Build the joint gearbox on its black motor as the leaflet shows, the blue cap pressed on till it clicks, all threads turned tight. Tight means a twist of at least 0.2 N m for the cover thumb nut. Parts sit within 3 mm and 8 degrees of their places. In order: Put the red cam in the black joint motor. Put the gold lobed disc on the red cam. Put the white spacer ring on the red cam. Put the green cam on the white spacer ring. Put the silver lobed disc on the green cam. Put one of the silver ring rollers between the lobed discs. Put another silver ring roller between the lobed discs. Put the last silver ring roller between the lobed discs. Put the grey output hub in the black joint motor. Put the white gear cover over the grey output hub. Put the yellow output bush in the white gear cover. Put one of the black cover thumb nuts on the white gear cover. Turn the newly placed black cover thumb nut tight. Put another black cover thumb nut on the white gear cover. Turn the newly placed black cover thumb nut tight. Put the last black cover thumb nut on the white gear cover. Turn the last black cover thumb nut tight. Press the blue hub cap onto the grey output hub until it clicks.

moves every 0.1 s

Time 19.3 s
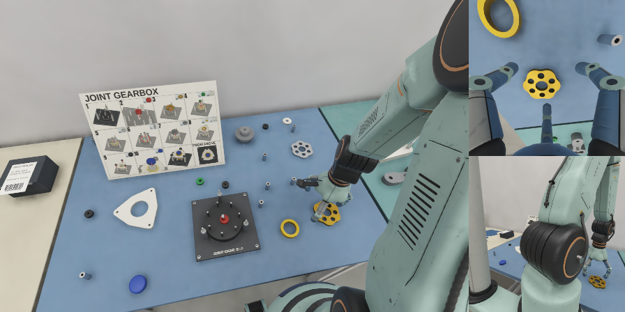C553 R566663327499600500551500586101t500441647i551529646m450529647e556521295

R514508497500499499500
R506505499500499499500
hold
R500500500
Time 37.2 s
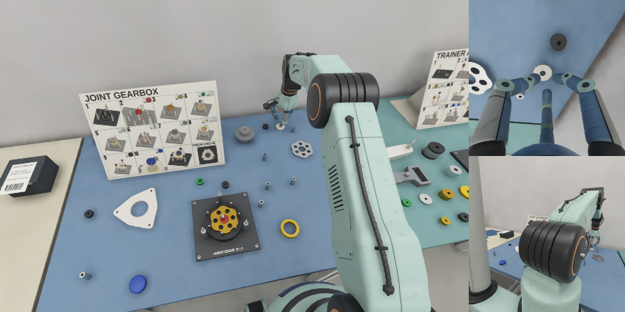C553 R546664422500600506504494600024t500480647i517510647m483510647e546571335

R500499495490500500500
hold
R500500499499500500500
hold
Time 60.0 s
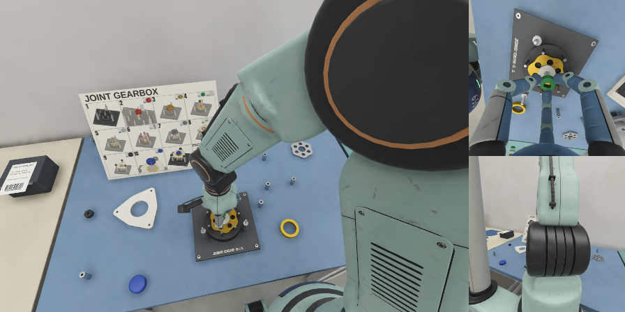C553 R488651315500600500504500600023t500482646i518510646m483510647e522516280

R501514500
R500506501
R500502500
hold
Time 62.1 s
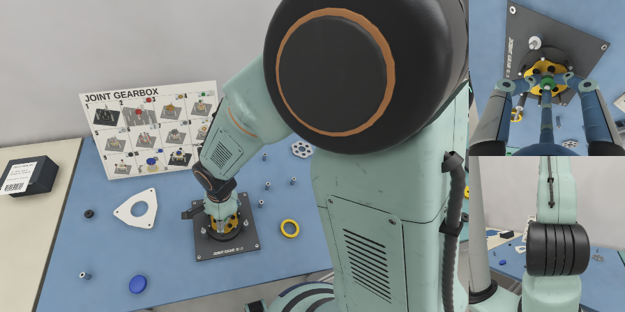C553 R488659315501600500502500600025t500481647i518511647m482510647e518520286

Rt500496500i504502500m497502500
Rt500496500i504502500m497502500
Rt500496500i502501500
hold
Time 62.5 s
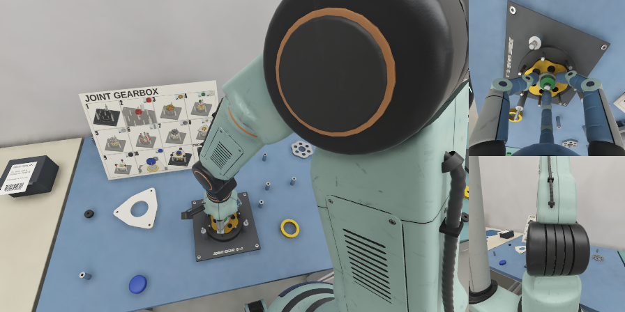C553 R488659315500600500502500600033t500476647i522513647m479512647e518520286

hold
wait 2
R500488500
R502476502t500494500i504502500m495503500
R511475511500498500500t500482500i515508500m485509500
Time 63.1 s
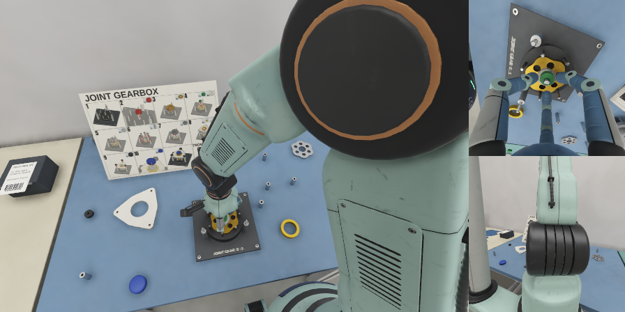C553 R488653315500600500502500600035t500474647i522513647m478512647e521518282

R521481522500496500500t500472500i524514500m475515500
R529492530500494500500t500473500i525515500m475515500
R533502534500493500500
R534508535500493500500
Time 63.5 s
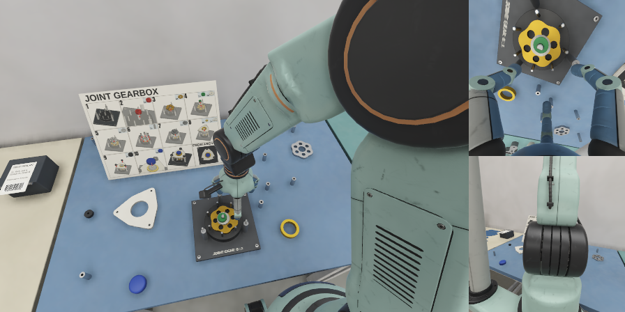C553 R500649327500600500493500600093t500444647i546526647m453528647e528517284

R534509536501493500500m497502499
R535509535501493499500
R535508535501493499500
R535508535500493499500
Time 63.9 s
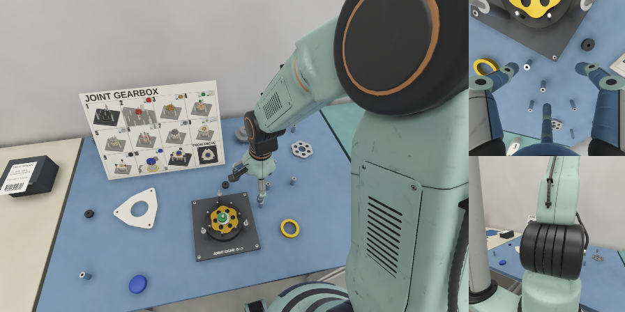C553 R515653342500600500483500598100t500442647i550529647m450529647e532520294

R534508535500493499500
R534509535501493500500
R534509535501494500500
R535508535501494499500
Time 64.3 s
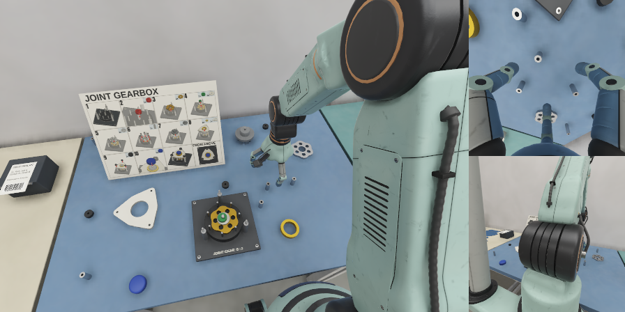C553 R530656357499600500473500596100t500442647i550529647m450529647e538526303

R535508536501493499500
R535509536500493500500
R534509535500493500500
R535508535501493499500
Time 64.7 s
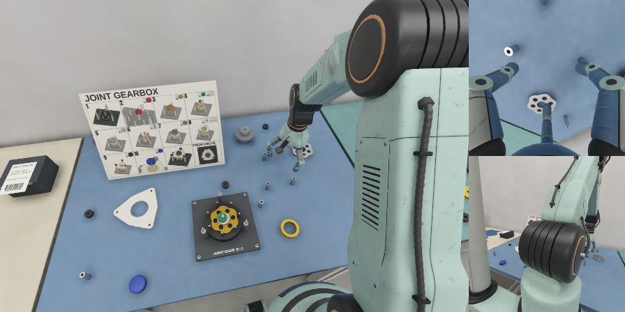C553 R546660373499600499463500593100t500442647i550529647m450529647e545535313

R534508534501493499500
R534508534501493500500
R532508533501494500500
R524509525501496499500
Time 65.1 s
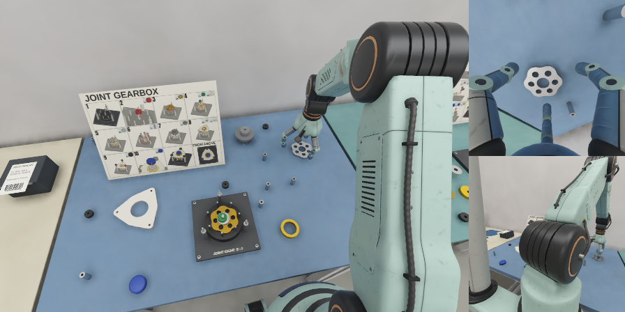C553 R561663387499600500453500588100t500442647i550529647m450529647e553545322

R515509515501497499500
R506505506
hold
R500500500
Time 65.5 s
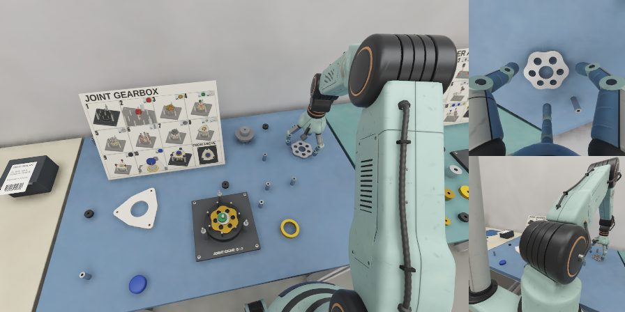C553 R565665391500600500451500587100t500442647i550529647m450529647e555549324

hold
R500501500
R501507501
R502513502
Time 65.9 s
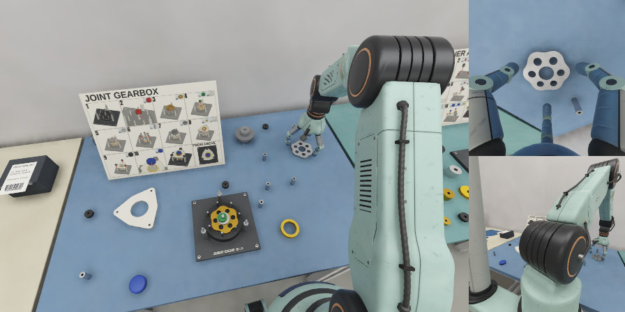C553 R565668392500600500451500587100t500442647i550529647m450529647e555550325

R501514502
R500511501
R500507500
hold
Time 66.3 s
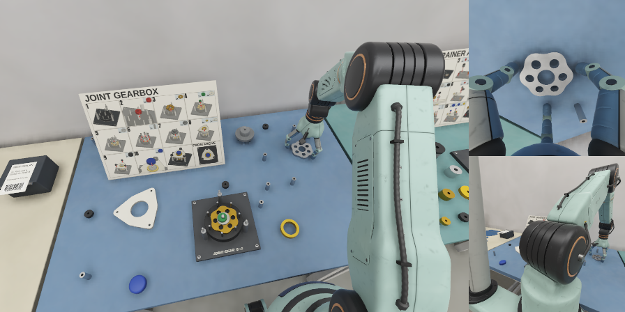C553 R565672392500600500451500587100t500442647i550529647m450529647e555553327

hold
Rt500506500i496497500m504497500
hold
Rm504497500
Ri496498500m505497500
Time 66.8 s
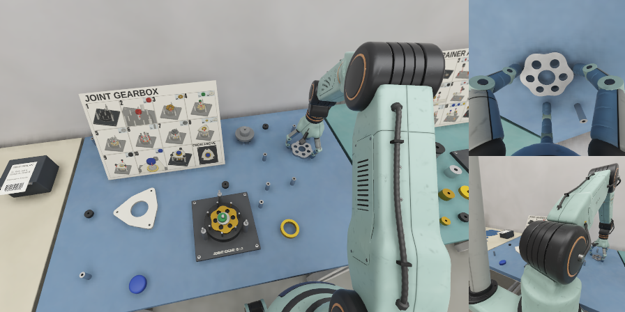C553 R565672392500600500451500587091t500447647i547527647m453527646e555553327

Ri496498500
Ri496498500m505498500
Rt500496500i501500500m505498500
Rm504498500
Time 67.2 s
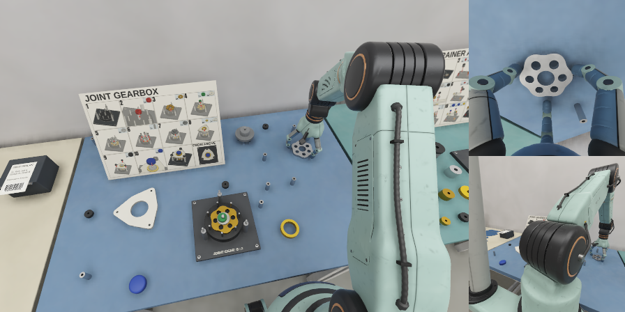C553 R565672392500600500451500587087t500446647i545526647m459524646e555553327

Rm504497500
Rm504497500
Rm504497500
Rm504498500
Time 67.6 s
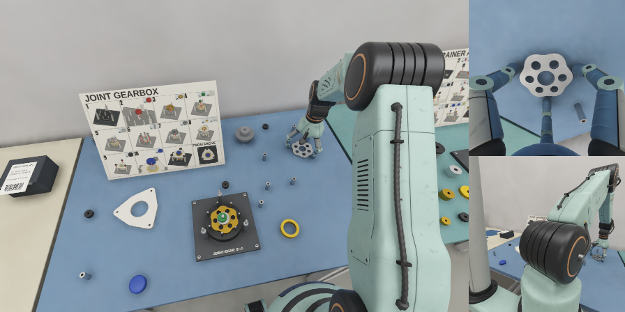C553 R565672392500600500451500587085t500444647i546526647m464521647e555553327

Rm504498500
Rm504498500
Rm504498500
Rm504497500
Rm504497500
Rm504497500
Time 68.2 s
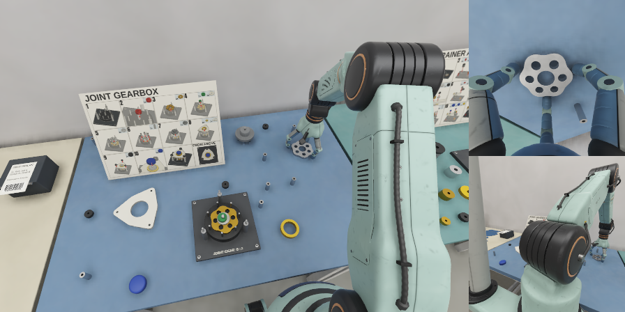C553 R565672392500600500451500587081t500444647i546526647m469517647e555553327

Rm504498500
Rm505498500
Rm505498500
Rm505498500
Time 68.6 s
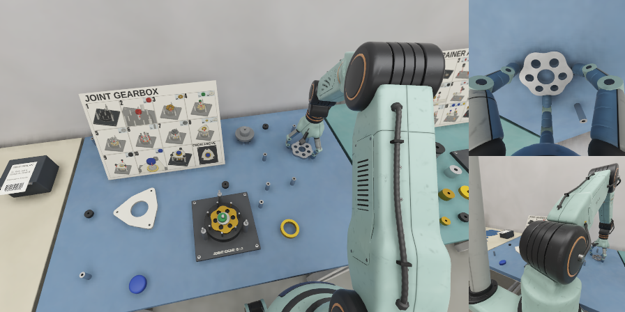C553 R565672392500600500451500587078t500444647i547526647m473515647e555553327

Rt500505500i494497500m504498499
Rt500510499i488494499m509495496
Rt500513499i483491498m513493494
hold
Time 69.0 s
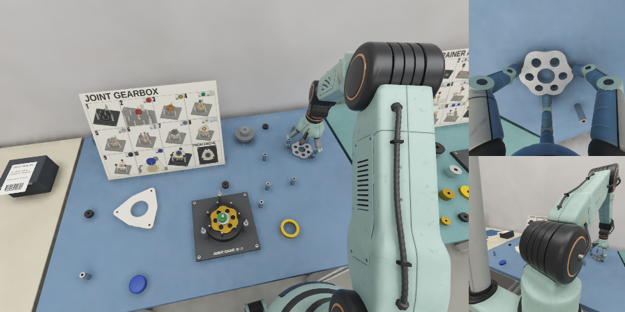C553 R565672392500600500451500587073t500447647i545526647m476514646e555553327

hold
R500501500
R500503500499500501500
R500505500
R500506500
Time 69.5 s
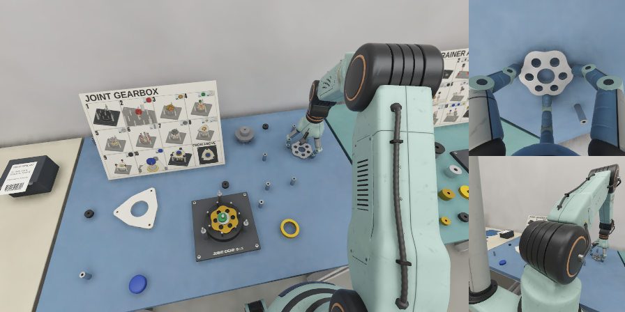C553 R565672392499600500451500587073t500447647i545526646m476514646e556553327

hold
hold
R497494497
R492483492500501499500t500512499i484490498
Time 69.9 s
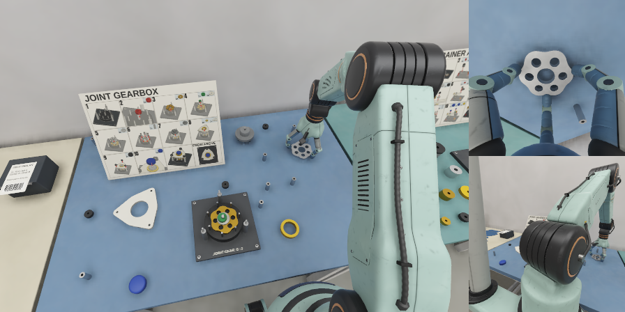C553 R564670391499600500451500587073t500447647i545526646m476514646e555553326

R481479482501503499500
R471483470500504499500
R466486465500505500500
R464486464500505500500
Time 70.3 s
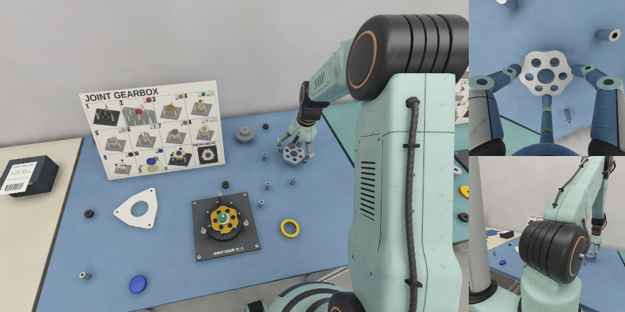C553 R552663379500600501457499590073t500447647i545526646m476514646e549541319

R464487463499505500500
R465487464499505500500
R465487465499505501500
R465487465499505501500
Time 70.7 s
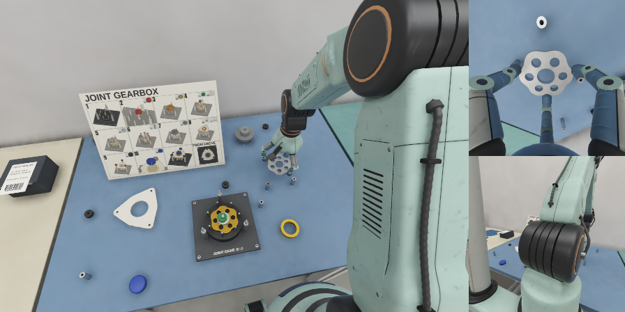C553 R536657363500600501464499593073t500447647i545526646m476514646e541530308

R465488465499505500500
R465488465499505500500
R465487465499505501500
R465487465499505501500
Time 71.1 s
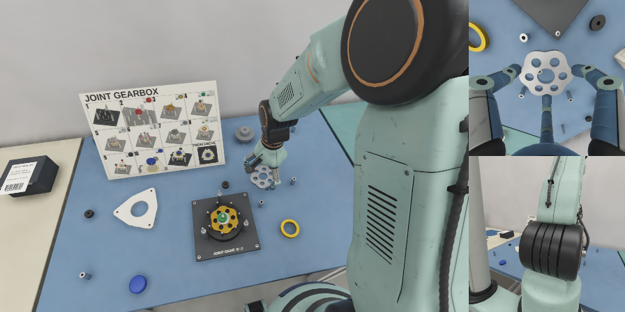C553 R520652348500600501471499596073t500447647i545526646m476514646e535522297

R465487465499505500500
R464487464500505500500
R465488465500505501500
R465488465499505501500
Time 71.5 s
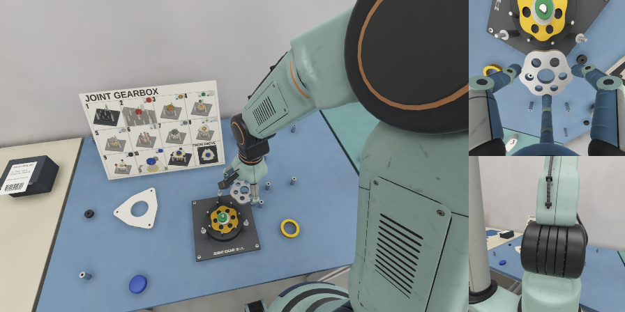C553 R505647332500600501479499598073t500447647i545526646m476514646e531516286

R465489465499505500500
R466492466499504500500
R473503474499503501500m513494496
R481515482499503501500
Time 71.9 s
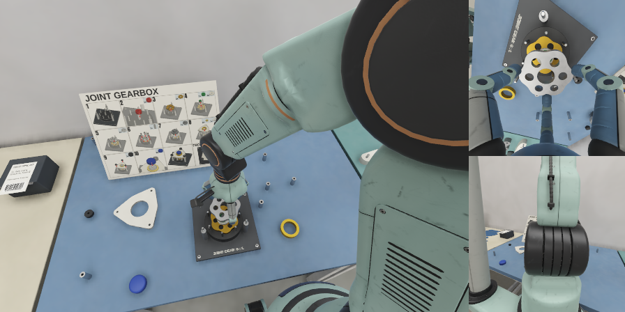C553 R492646319501600501485499599073t500447647i545526646m476514646e527514279

R490522491
R497521498
R500513500
R500506500
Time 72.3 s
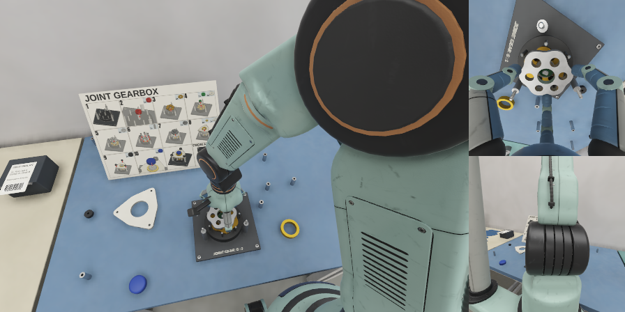C553 R490653318500600500486500599073t500447647i545526646m476514646e522518283

hold
R500500500
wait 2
R500500500
R500501500500499501500
R500502501
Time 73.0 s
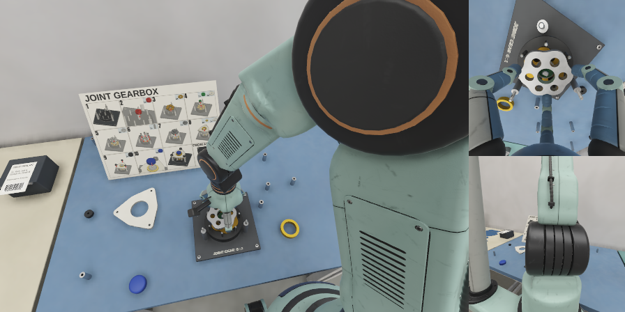C553 R490654318500600500485500599073t500447647i545526646m476514646e522518284

R501504500
R500505500
R500505500
R500505500
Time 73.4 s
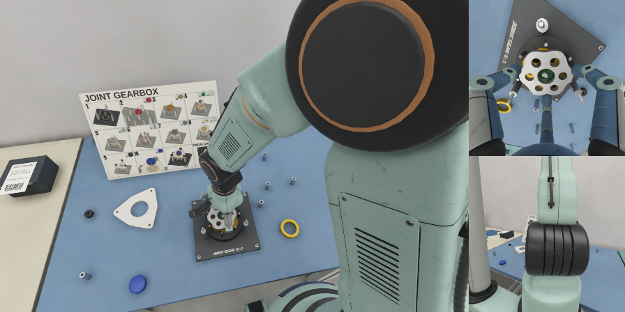C553 R490656318499600500485500599073t500447647i545526646m476514646e521519285

R500505500
R500505500
R500506500
R500499500
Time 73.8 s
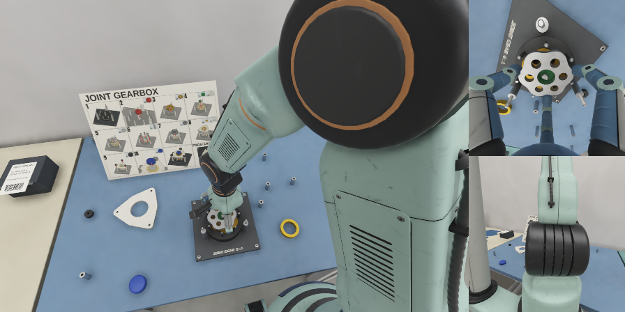C553 R490657318499600500485500599073t500447646i545526646m476515646e520520286

hold
hold
hold
hold
hold
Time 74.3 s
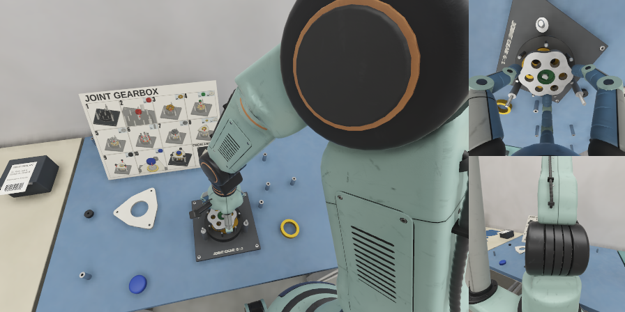C553 R490657318499600500485500599073t500447646i545526646m476515646e520519286

R500499500501500500500
R500499500502500500500
R500499499504500500500
R500499499504501500500
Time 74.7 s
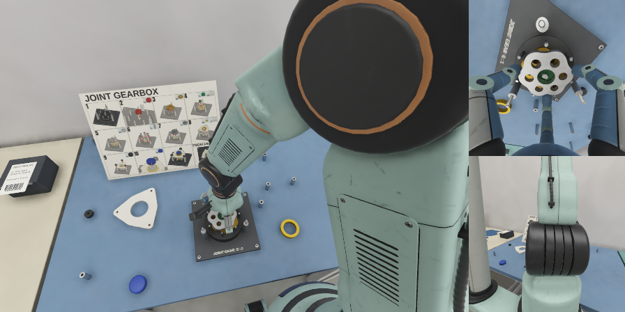C553 R490657318499600505485495599073t500447646i545526646m476515646e520519285

R499499499503501500500
R500501499
R500503500
R500504500
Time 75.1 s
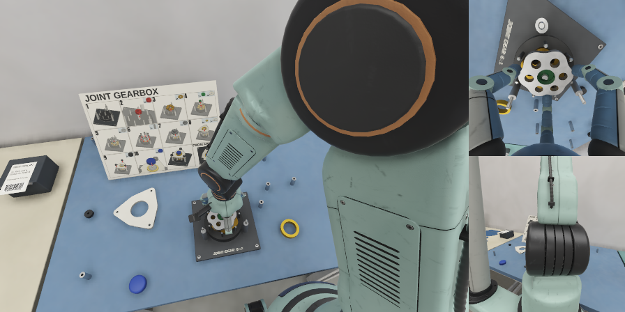C553 R490657318499600506486494599073t500447646i545526646m476515646e520519284

R500505500
R500506500
R500499500
hold
